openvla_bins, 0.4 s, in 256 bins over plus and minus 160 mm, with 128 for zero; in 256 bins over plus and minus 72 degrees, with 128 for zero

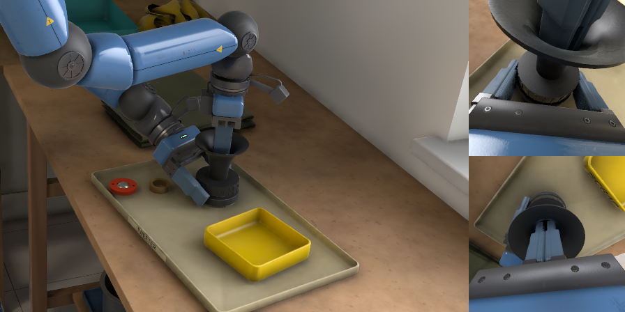R -24 -6 1367, -12 87 47, 3 48 -88, 5. L -33 57 1401, 67 72 -21, -58 32 -74, 83. Base. Camera 736, 11 -88 -47

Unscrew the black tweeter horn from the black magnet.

128 128 128 130 108 117 35 128 128 128 128 128 128 193 128 128 128
